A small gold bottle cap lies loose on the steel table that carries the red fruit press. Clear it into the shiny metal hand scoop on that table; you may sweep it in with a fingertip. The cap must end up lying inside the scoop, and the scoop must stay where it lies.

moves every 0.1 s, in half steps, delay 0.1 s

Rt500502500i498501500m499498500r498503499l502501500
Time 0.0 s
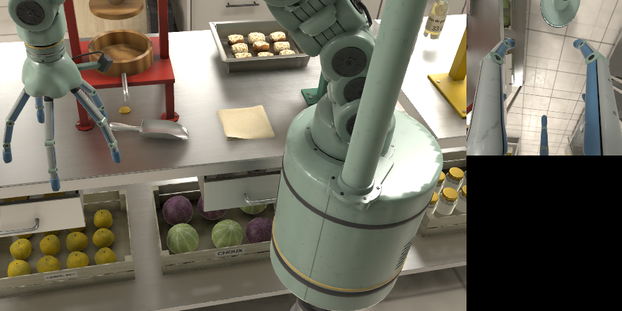C542 R431667442500600500446500416182t500400692i595469692m559581692r441581692l405469692e478567444

Rt500500499i494502501m496495501r488517490l506502501
Rt500521506i479507506m487482506r487517490l521507506
Rt500524507i479507505m487482505r488517489l521507505
Rt500524507i479507505m487482505r488516488l521507505
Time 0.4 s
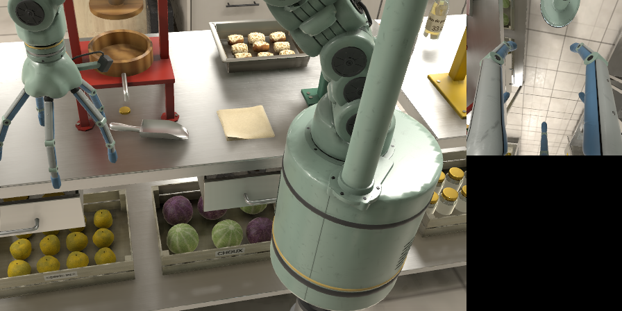C542 R431667442500600500446500416182t500405692i587472693m554574693r432594684l413472693e478567444

Rt500525505i478507503m487482503r489516487l522507503
Rt500525503i478507502m487482502r490513488l522507502
Rt500525502i478507501m487482501l522507501
Rt500522500i478507499m487482499l522507499
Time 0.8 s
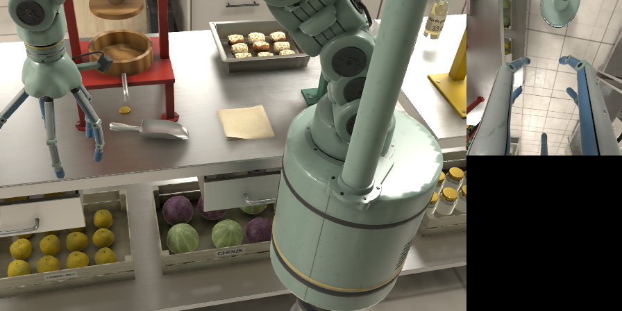C542 R431667442500600500446500416157t500445701i554482699m534547699r417614668l446482699e478567444

Rt500517499i479507498m487482498l521507498
Rt500512498i479507497m487482497l521507497
Rt500507498i481506496m487482496l519506496
Rt500508497i486505496m487483495l514505496
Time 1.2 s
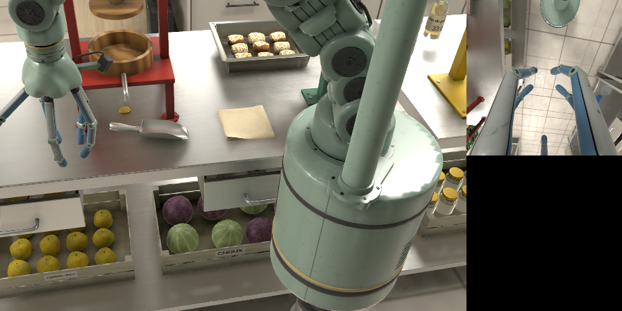C542 R431667442500600500446500416126t500466700i528491697m518525697r416616667l472491697e478567444

Rt500509496i490503496m488483494l510503496
R502502504500498500500t500510496i495502497m488483493l505502497
R510510523497494500500t500510495m488484492
R517520546493488502500t500508495m490486491
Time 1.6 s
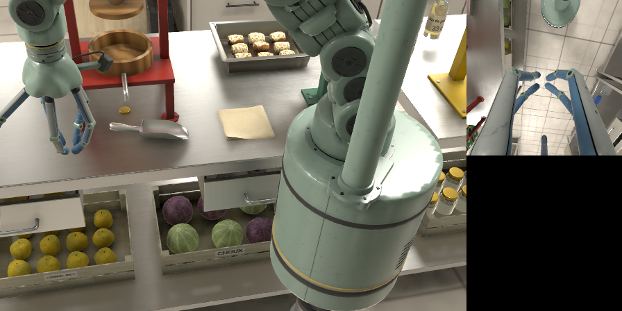C542 R431667442500600500447500415100t500478695i515495692m502503689r416616667l485495692e478567444

R526528568492484504500t500505497m493490493
R531532577492480507500m495493493
R537538587493478509500m496495494
R539538596496478512500m497496494
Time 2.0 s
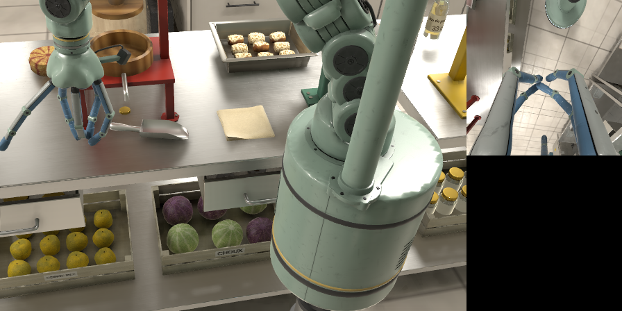C542 R436673456497600494458493409102t500484692i515495692m493490679r416616667l485495692e482566456

R542538599499480512500m497497494
R545538598500480513500m498497494
R544538597505482514500
R545536598509484515500
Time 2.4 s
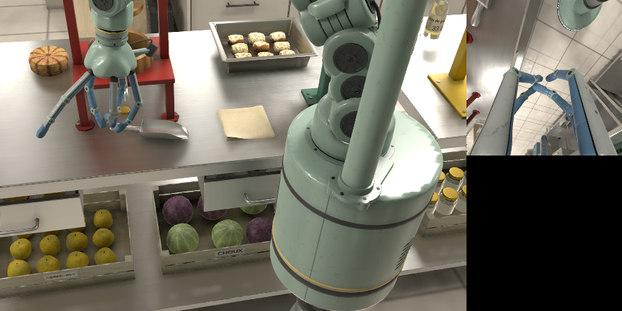C542 R445682477488599490473487404106t500484692i515495692m489485671r416616667l485495692e490567475

R548534595510486513500
R546530597512488514500
R549530596515488514500
R549528596519488512500
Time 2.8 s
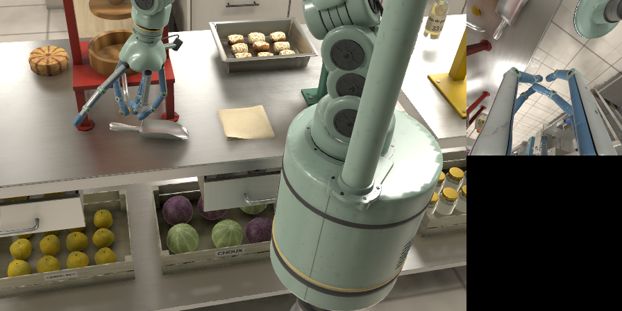C542 R453689497478598495484492402106t500484692i515495692m489485671r416616667l485495692e501570492

R552526593520490510500
R550524595521492509500
R552522596522492507500
R554520593524492506500
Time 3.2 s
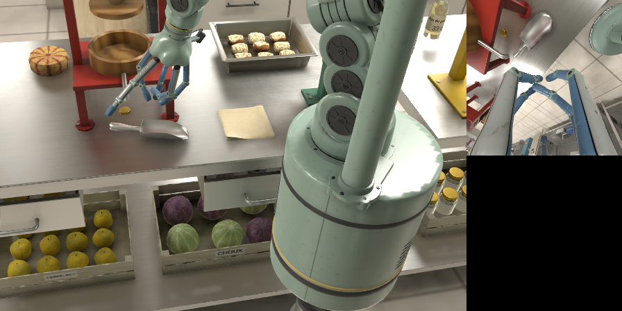C542 R464694518471595506492504400106t500484692i515495692m489485671r416616667l485495692e511573503

R553518595524492506500
R553514595526492505500
R554514593528494504500
R554512593528494504500
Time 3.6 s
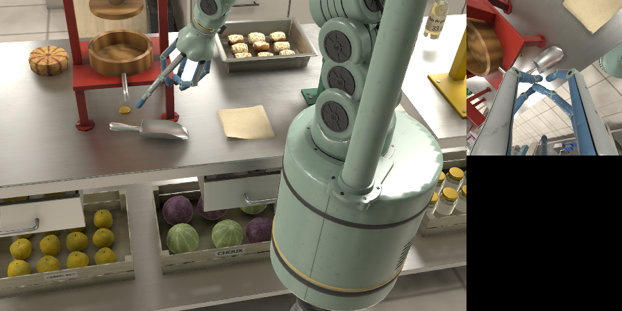C542 R474697539466592520498521402106t500484692i515495692m489485671r416616667l485495692e519577511

R553508595528494504500
R554506597530494503500e512522520
R552504596532496502500e507528521
R551506598533496503500e504534521
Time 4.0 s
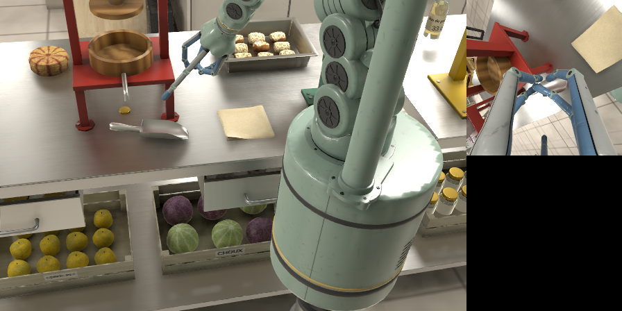C542 R485699559463586535502539408106t500484692i515495692m489485671r416616667l485495692e524581517

R548506601532494505500e502544524
R544506603534494506500e504552528
R536506604535494507500
R527512605535494510500
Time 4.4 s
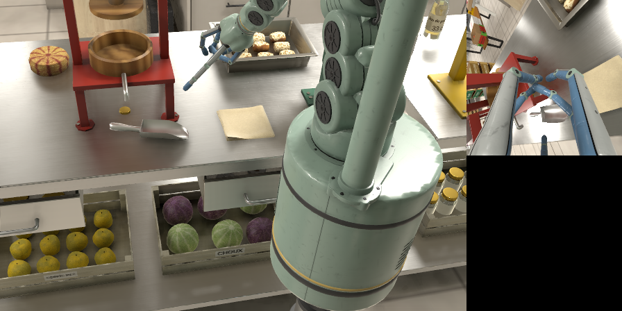C542 R495699581458575551504558419106t500484692i515495692m489485671r416616667l485495692e528589523

R512522605533492516500
R495534600532490520500
R471544589529488528500
R458560571524488531500
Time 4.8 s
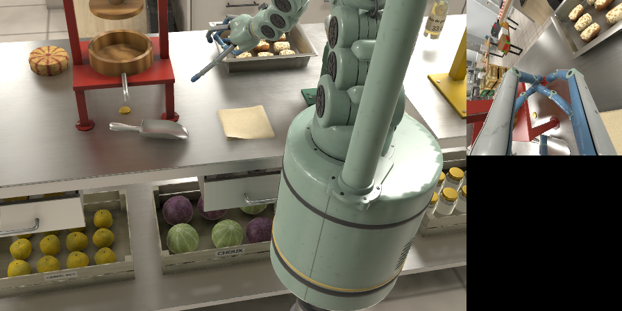C542 R495704603447558562503574433106t500484692i515495692m489485671r416616667l485495692e533606535

R448568551517490533500
R444574533511490534500
R447574517507492533500
R452574506504494531500e532640520
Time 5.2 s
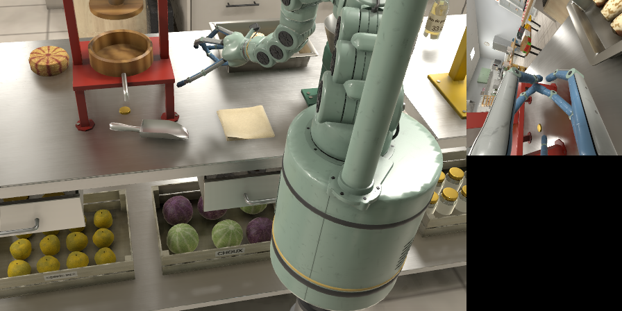C542 R483717613431538562490580440106t500484692i515495692m489485671r416616667l485495692e544635546

R462570496502494524500e520620510
R472564491499496517500
R483550489499498514500
R484538488499498512500
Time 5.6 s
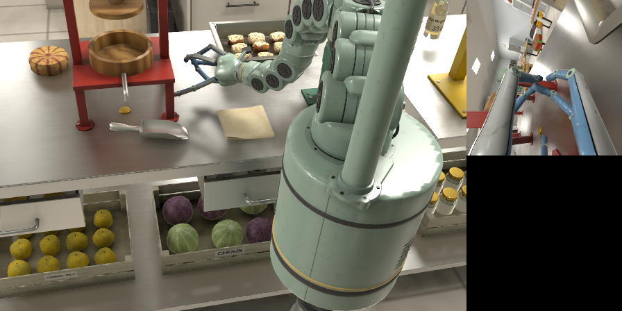C542 R476730612424526559480577440106t500484692i515495692m489485671r416616667l485495692e550660549

R488522493
R496512495
hold
hold
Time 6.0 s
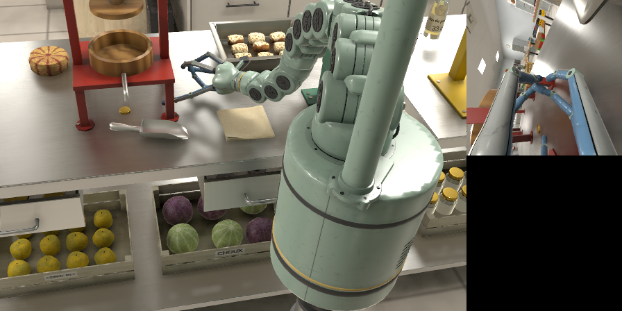C542 R474733611422523559478576440106t500484692i515495692m489485671r416616667l485495692e551668547

hold
R488502499
R475502493
R463502489
R457502487e454500494
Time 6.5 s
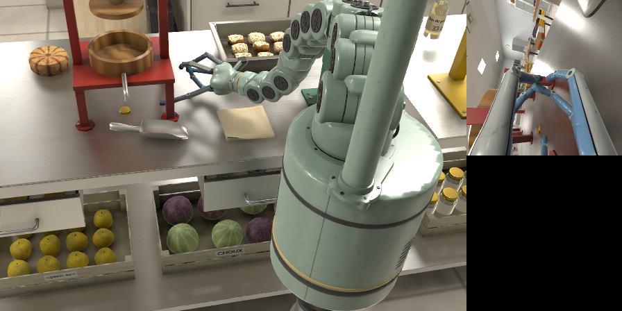C542 R472734610422524559478576439106t500484692i515495692m489485671r416616667l485495692e549669547

R448504485e442500493
R443504486
R441502487
R443502489
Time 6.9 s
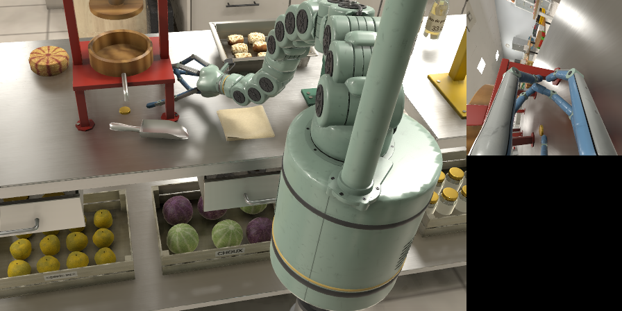C542 R462735607422523558478576440106t500484692i515495692m489485671r416616667l485495692e539669545

R446502491e444502487
R456500494
R464498497
R474500498
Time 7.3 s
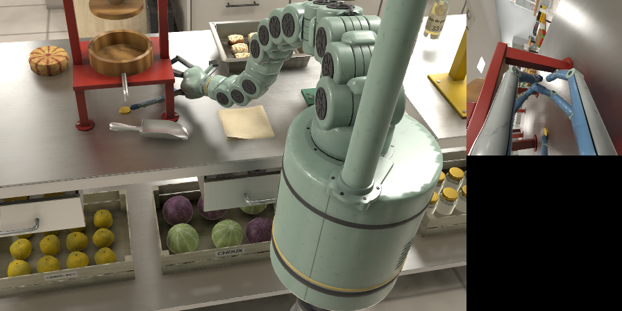C542 R451735606422524558478576439106t500484692i515495692m489485671r416616667l485495692e529670543

R477498497
R482500497
R493500499
hold
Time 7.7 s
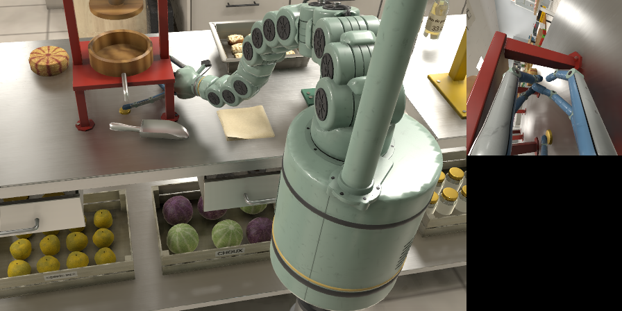C542 R446735605422523558478576440106t500484692i515495692m489485671r416616667l485495692e525670541

hold
hold
R499502502
R499504502
R499506502
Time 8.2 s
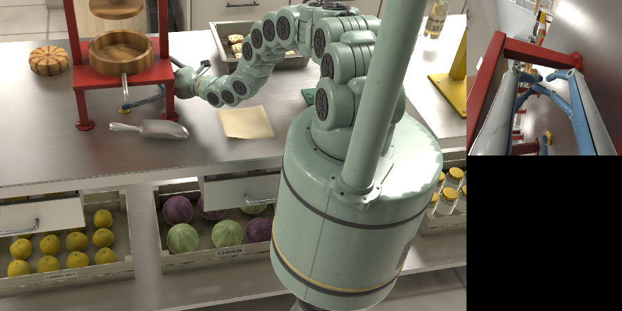C542 R446735605422524559478576440106t500484692i515495692m489485671r416616667l485495692e525671541

R500506500
R500506500
R500506500
R500508500e490504497
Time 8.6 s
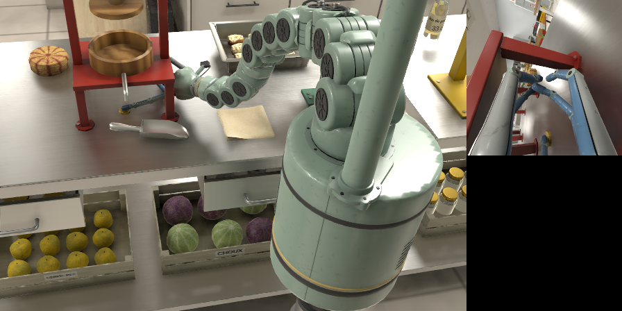C542 R446736605422523559477576440106t500484692i515495692m489485671r416616667l485495692e525672541

R500500500e500498500
hold
hold
R500500500
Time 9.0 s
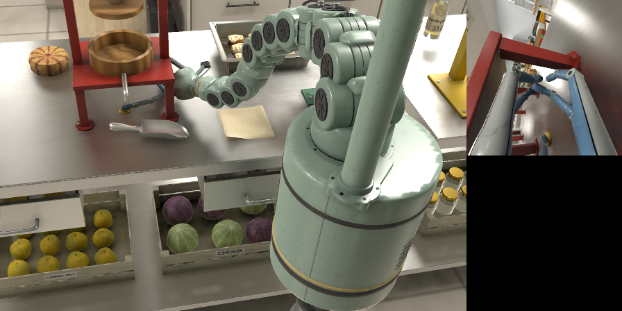C542 R446736605422524558477576439106t500484692i515495692m489485671r416616667l485495692e525672541

hold
hold
hold
hold
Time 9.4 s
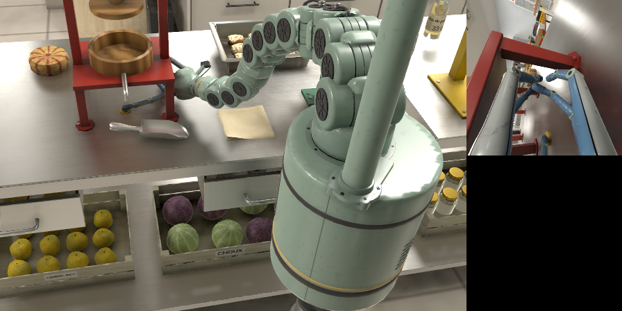C542 R446736605422524559477576439106t500484692i515495692m489485671r416616667l485495692e526672541

R500502500
R500502500
R504502501
R512502501
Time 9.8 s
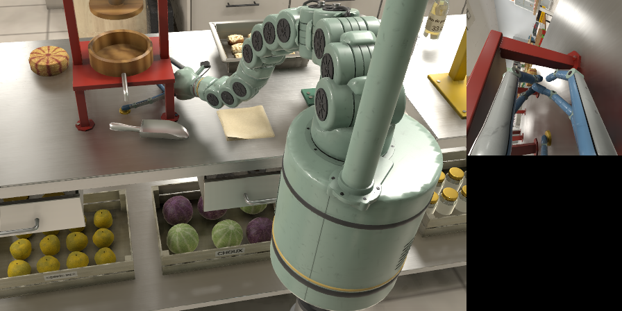C542 R446736605422524558477576439106t500484692i515495692m489485671r416616667l485495692e526672541

R516502502
R520502503
R525502504r500500499
R529500502
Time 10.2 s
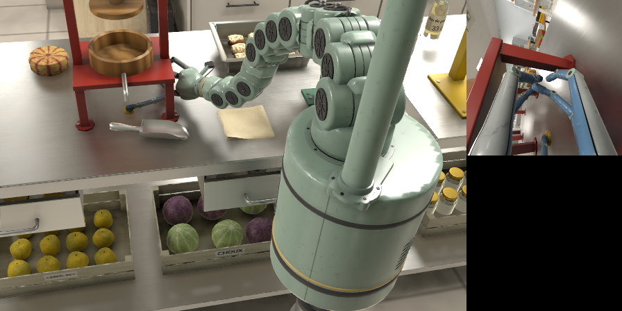C542 R449736606423524559477576439106t500484692i515495692m489485671r416616667l485495692e527672542

R533500503
R534500506r499502499
R534500506r499501500
R532500505501500498500r500499502
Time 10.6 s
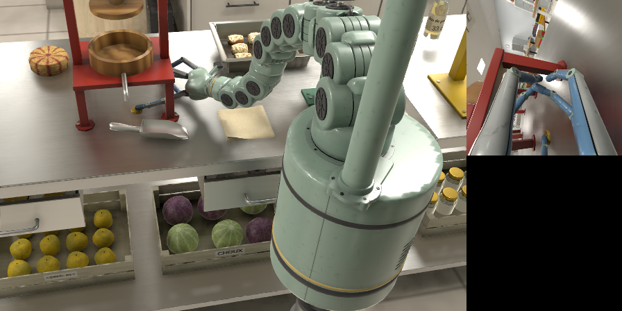C542 R455736606423524559477576439105t500484692i515495692m489485671r416615667l485495692e532671543

R526500505r500499501
R519500505
R512500501
Rr499501499
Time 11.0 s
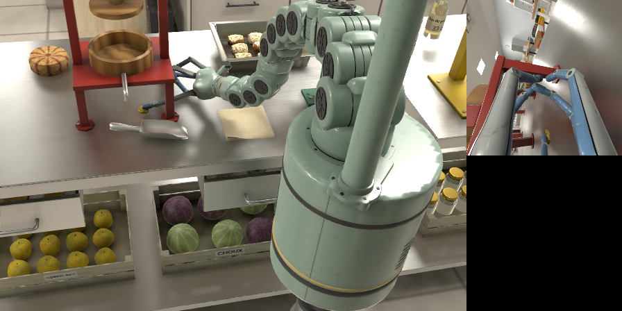C542 R461736607423524559477576439105t500484692i515495692m489485671r416615668l485495692e536670545

Rr499501498
Rr500499499
Rr501499500
R504500501
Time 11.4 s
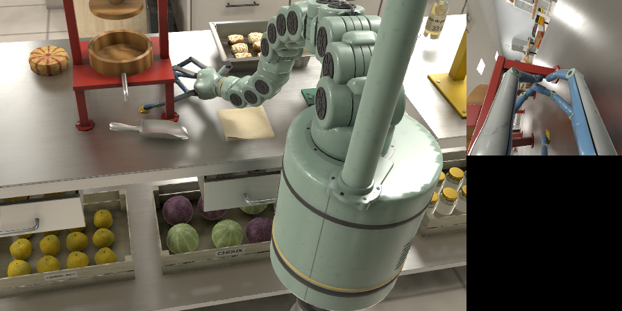C542 R462736607423524559477576439105t500484692i515495692m489485671r417615667l485495692e536670545

R509500502r498503498
R515502504501502498500r496505496
R520502503501504498500r497505496
R528502504501506498500r497504496
